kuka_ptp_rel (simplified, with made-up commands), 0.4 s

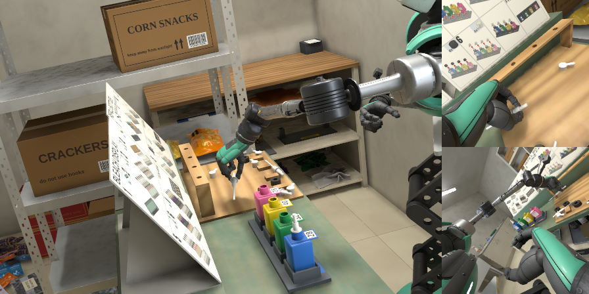R joints -27 12 -2 139 95 -79 15, 197 -5 183, -59 80 -1, 81 59 -1, 51, tips 15 14 124, 24 80 126, 6 80 125, -10 40 66, -21 39 60. L joints 96 38 -106 86 53 -58 87, 634 163 79, 4 -12 -99, -94 -35 0, 2, tips 17 -33 124, 18 -55 125, 7 -45 63, -10 -43 56, -22 -42 51. Torso joints 254. Base. Camera 68 1492 707, 38 -86 -34, -92 -34 -17

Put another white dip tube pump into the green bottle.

R: PTP_REL {A1 -0.10, A2 0.00, A3 -0.02, A4 0.05, A5 -0.03, A6 0.01, A7 -0.07}
R: GRIP(51.0)
L: PTP_REL {A1 -4.09, A2 -1.71, A3 -0.44, A4 -4.74, A5 0.92, A6 10.00, A7 -10.22}
L: GRIP(0.0)
